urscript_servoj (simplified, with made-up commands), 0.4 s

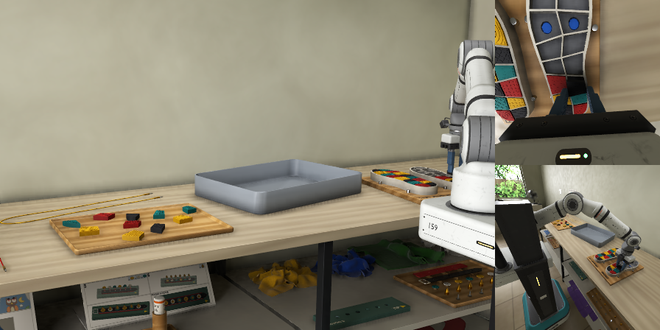R joints 132 57 64 0 58 -36, -401 -521 78, 0 -1 -100, -100 9 0, 36. Torso joints 507. Base. Camera 1242 1019 492, -46 -87 -19, -88 47 1
servoj([2.2966, 0.9997, 1.1159, 0.0046, 1.0166, -0.6348])
rq_move(171)
set_torso([0.507])
set_base([0.000, 0.000, 0.0000])

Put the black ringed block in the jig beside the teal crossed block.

servoj([2.2932, 1.0234, 1.1035, 0.0048, 1.0058, -0.6397])
rq_move(181)
